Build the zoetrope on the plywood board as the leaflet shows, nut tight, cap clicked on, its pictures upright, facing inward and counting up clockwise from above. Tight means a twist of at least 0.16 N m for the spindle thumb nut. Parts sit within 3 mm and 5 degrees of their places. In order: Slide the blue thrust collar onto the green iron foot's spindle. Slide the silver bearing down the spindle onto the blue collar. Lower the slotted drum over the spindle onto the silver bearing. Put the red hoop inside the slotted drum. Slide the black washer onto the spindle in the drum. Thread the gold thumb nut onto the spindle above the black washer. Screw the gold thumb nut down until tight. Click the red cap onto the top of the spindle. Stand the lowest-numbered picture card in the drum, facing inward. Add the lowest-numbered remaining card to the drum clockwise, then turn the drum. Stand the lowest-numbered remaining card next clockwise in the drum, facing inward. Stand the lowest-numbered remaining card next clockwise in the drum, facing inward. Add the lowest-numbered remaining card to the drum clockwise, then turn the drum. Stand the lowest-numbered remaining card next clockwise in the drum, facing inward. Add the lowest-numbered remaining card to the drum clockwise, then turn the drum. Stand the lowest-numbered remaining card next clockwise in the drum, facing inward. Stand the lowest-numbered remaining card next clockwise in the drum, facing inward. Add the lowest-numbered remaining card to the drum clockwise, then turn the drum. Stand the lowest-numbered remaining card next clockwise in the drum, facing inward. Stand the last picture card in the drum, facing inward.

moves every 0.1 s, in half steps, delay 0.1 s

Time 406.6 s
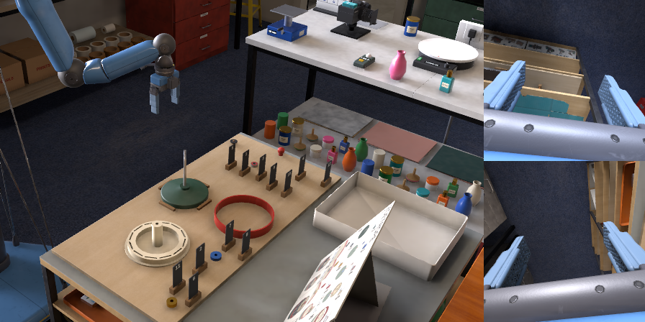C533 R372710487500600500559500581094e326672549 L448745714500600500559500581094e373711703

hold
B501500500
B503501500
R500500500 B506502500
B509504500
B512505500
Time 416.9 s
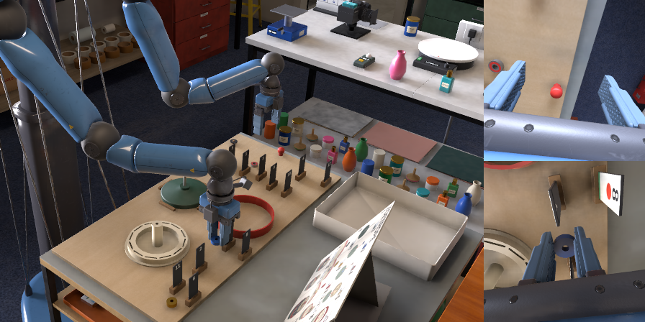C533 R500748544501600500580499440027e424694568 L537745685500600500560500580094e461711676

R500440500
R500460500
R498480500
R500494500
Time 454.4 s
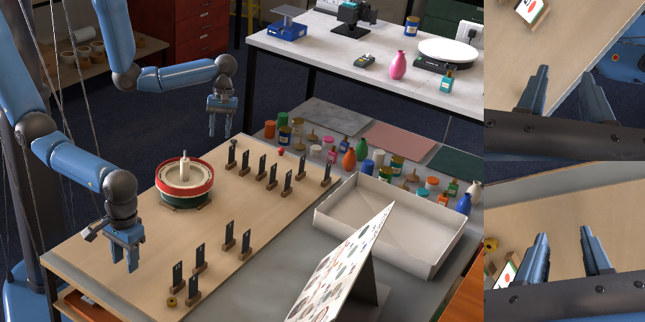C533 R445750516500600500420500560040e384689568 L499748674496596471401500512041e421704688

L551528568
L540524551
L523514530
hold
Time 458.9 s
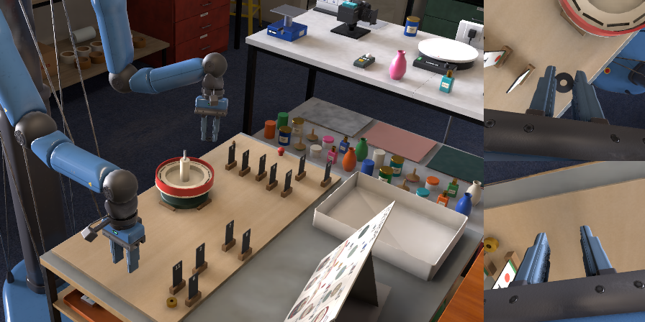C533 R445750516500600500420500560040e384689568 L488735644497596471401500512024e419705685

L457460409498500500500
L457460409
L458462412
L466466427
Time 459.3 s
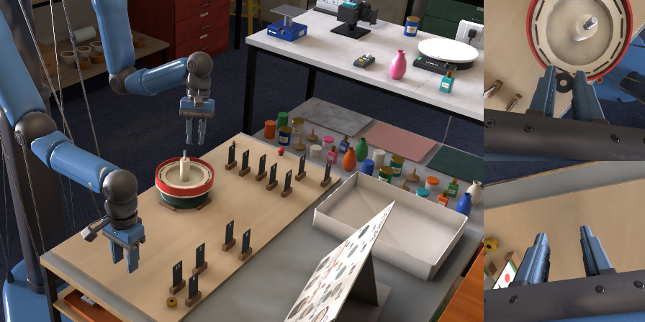C533 R445750516500600500420500560040e384689568 L478727624497596471401501512024e419704682

L475474447
L487486469500500502500
hold
hold
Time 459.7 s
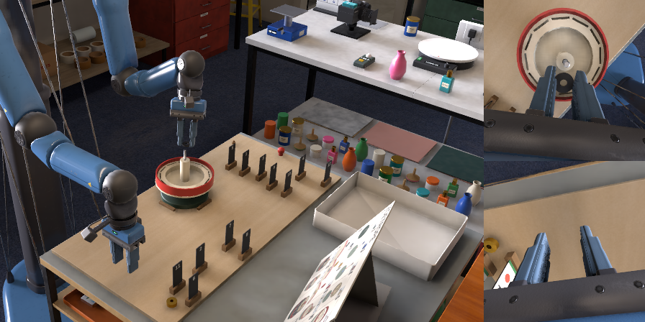C533 R445750516500600500420500560040e384689568 L474722614497596471401500512024e422704678

hold
hold
L498500486
L496500473
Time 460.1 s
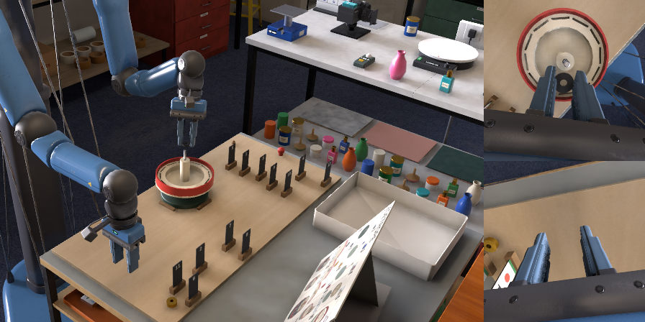C533 R445749516500600500420500560040e384689568 L474722614496596471401500512024e422704677

L496498473
L495500481
L498502489498500500500
L500504498
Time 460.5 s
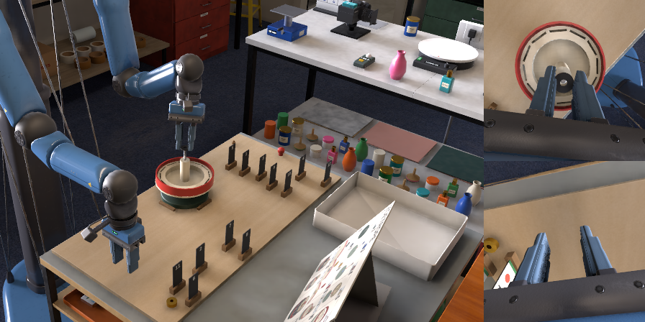C533 R445750516500600500420500560040e384689568 L473723609496596471401500512024e424703675

L500510502
L500518502
L500528500
L498534500
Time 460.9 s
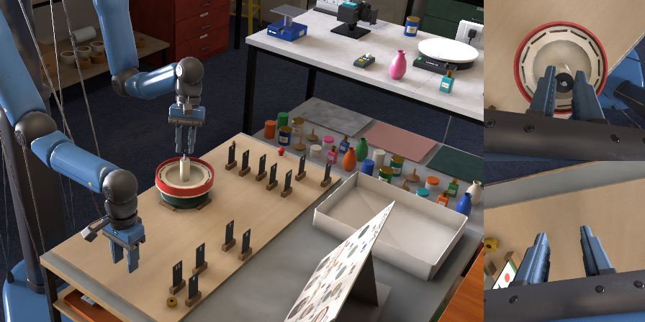C533 R445749516500600500420500560040e384689568 L473726609497595470401500512024e423703676

L498528500
L500518500
L500508502
L500502502
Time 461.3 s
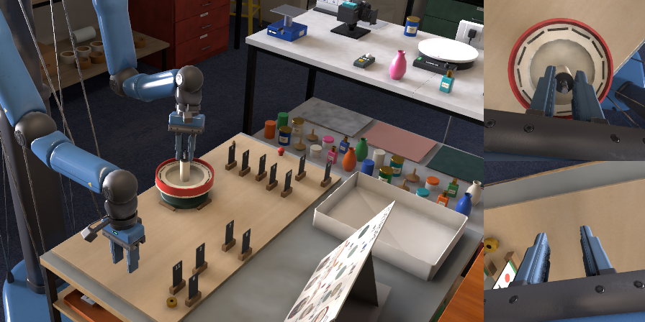C533 R445750516500600500420500560040e384689568 L473731609497595471401500512024e421704677

hold
hold
L500502500500500500517
hold
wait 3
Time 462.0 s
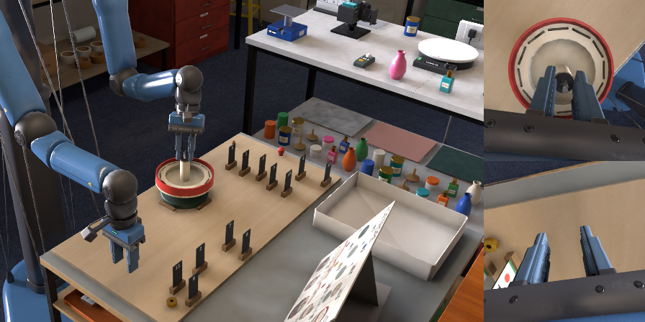C533 R445750516500600500420500560040e384689568 L473731609497595470401501512028e421704678

hold
L500492502
L499482506
L506478527
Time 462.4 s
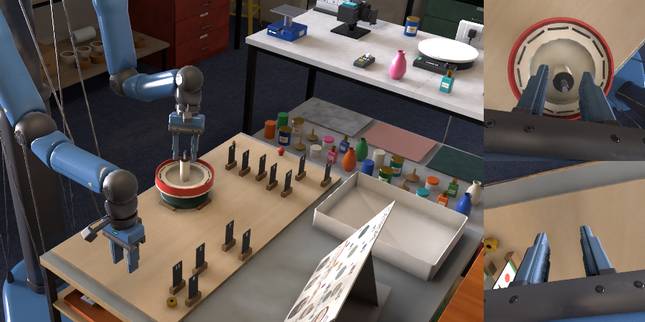C533 R445750516500600500420500560040e384689568 L473731609497595470401500512041e421704678

L516480564500502500500
L524490587498506498500
L530504596496510497500
L532514597496512497500
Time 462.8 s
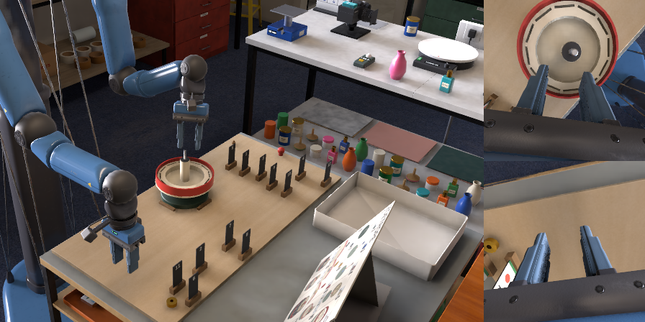C533 R445750516500600500420500560040e384689568 L476727621497595470401501514041e419704681

L537518592498512498500
L544522589500514498500
L548526585500516498500
L553530580500516498500
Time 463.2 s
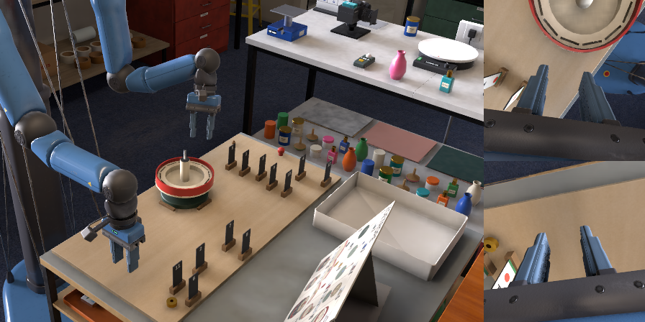C533 R445749516500600500420500560040e384689568 L485731642495594468403503524041e417705685

L560532577500514500500
L567534570500512500500
L575538559500510500500
L570534544502506502500
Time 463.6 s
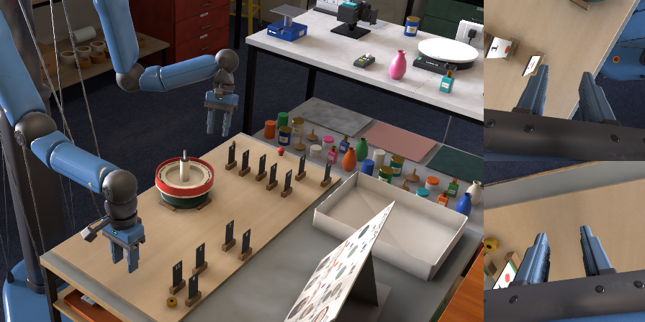C533 R445750516500600500420500560040e384689568 L498738659492594467406504534041e426704686

L558526528503504505500
L538516515501502504500
L515506505
hold
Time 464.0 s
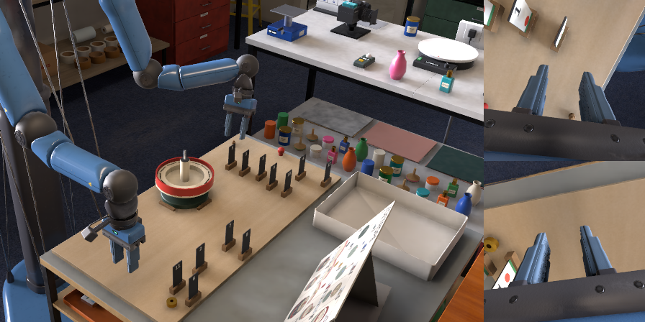C533 R445750516500600500420500560040e384689568 L510744666487594468407500538041e438700687

hold
hold
hold
B501500500
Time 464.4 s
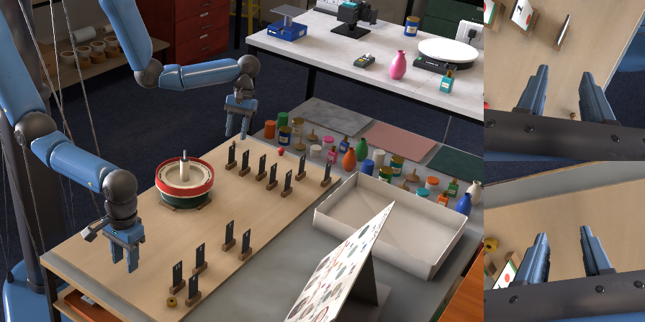C533 R445749516500600500420500560040e384689568 L510744666487594468407500538041e439700687

B506500500
B513500500
B520500500
B525500500
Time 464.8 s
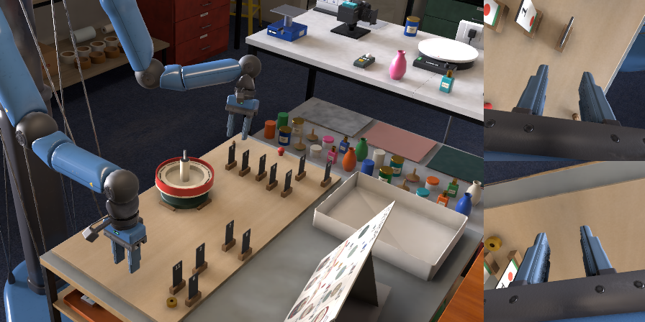C533 R446749515500600500420500560040e386689567 L512744665488594468407501538041e441700686

B528500500
B529500500
B529500500
B527500500
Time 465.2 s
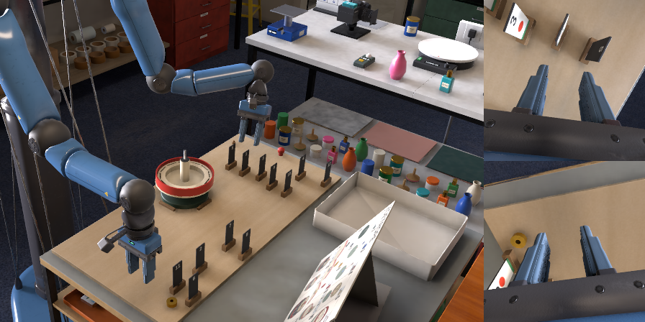C533 R457750507500600500420500560040e396689559 L523744657487594468407500538041e450700678

B522500500
B517500500
B511500500
hold
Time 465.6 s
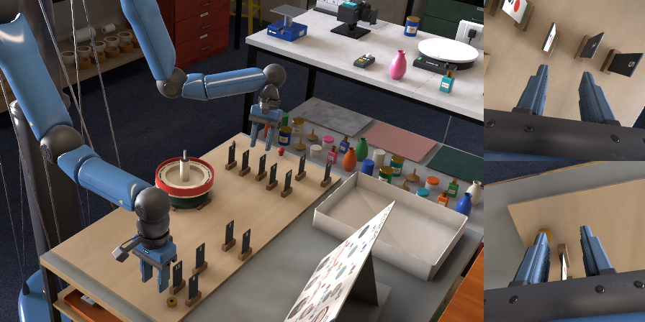C533 R465750501500600500420499560040e404689553 L531744650487594468407500538041e459700672

hold
hold
hold
hold
